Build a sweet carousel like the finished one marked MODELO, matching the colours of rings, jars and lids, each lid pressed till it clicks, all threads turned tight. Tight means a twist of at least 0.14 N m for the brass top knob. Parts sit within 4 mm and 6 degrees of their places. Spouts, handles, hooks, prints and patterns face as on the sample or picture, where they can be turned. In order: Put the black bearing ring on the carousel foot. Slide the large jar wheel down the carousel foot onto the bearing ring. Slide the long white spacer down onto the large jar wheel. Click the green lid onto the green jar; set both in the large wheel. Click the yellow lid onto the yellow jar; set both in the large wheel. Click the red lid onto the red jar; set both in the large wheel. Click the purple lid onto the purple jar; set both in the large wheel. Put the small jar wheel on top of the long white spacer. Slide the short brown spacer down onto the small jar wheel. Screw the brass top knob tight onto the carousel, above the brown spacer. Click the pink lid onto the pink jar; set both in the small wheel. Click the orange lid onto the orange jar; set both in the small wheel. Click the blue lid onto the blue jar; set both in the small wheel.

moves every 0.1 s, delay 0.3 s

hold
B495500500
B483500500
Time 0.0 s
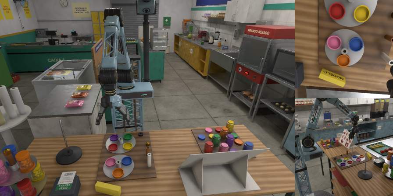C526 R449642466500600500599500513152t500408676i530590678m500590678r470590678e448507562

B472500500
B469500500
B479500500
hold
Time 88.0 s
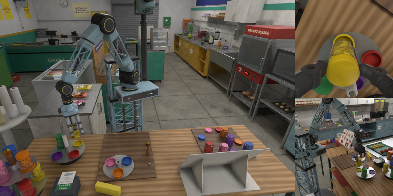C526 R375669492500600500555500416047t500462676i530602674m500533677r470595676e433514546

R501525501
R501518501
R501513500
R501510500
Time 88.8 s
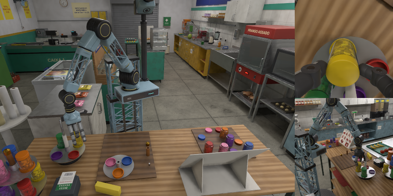C526 R376684491500600500555500416047t500462676i530602674m500532677r470595676e427521537

hold
hold
R502497502
R502488502
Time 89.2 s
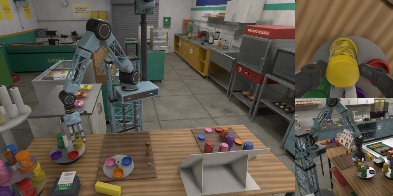C526 R376685491499600499555500416047t500462676i530602674m500532676r470595676e427522537

R501474501e514488511
R500464501
R500465500
R499476500
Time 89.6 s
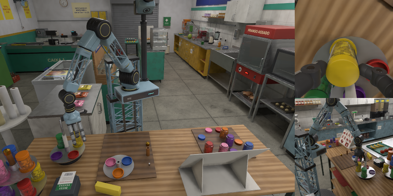C526 R376680492500600500555500416047t500462676i530602674m500532677r470595676e429519539

R499487499
R500495499
hold
hold
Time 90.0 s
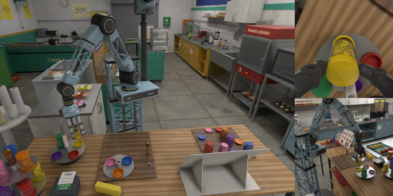C526 R376670492500600500555500416047t500462676i530602674m500532677r470595676e433515544

hold
hold
hold
hold
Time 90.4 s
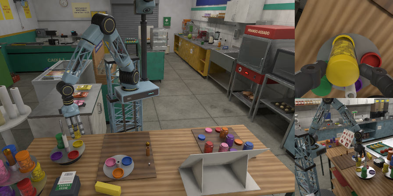C526 R376670492500600500555500416047t500462676i530602674m500532677r470595676e434515545

R501509500
R501518500
R501527499
R501528499
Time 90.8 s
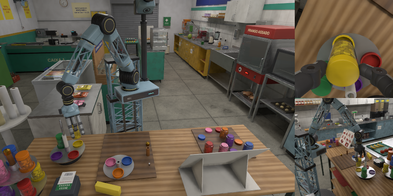C526 R376670492500600500555500416047t500462676i530602674m500532677r470595676e433515544

R501523500
R500516501
R500512501
R500511501
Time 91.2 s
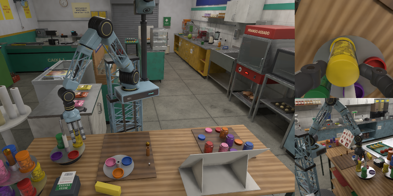C526 R377680491500600500555500416047t500462676i530602674m500532677r470595676e430519539

R501507500
hold
hold
Rt500507499i500503498m500490498
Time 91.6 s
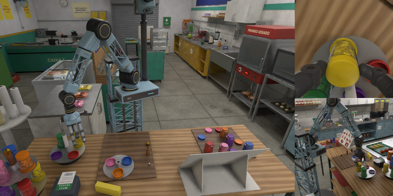C526 R376684491499600500555500416047t500462676i530602674m500532676r470595676e427521536

Rt500501500i500501500m500499500
R502503501t500499500m500501500
R501500500t500499500
R500490500t500499500
R502484501t500499500m500501500r500502499
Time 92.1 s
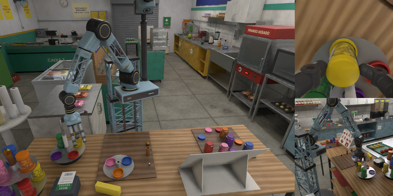C526 R377685491500600500555500416049t500461676i530602674m500534677r470595676e427522536

R512482502t500495499i500504497m500505500r500507497
R526485504t500493500i500513491m500509501r500517491
R544490507500498500500t500495500i500517488r500519489
R559494510500497500500r500520487
